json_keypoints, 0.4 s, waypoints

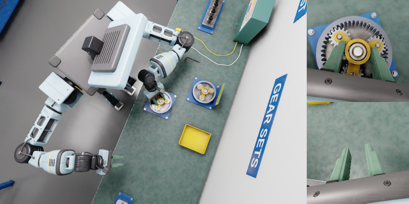R 510 -336 1041, 57 41 -71, 55 -83 -3, 26. L 462 59 922, 59 -14 -80, -22 -97 0, 43. Base. Camera 573 -127 2103, -12 13 -98, 78 63 -1
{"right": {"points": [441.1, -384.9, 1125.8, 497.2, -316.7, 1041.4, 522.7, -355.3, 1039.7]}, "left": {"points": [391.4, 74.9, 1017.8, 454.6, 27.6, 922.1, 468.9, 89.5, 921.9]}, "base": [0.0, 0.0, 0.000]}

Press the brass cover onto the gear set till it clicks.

{"right": {"points": [443.3, -385.3, 1125.0, 499.3, -317.0, 1040.5, 524.7, -355.7, 1038.8]}, "left": {"points": [394.5, 73.7, 1016.6, 455.2, 31.8, 918.2, 467.3, 84.0, 918.1]}}
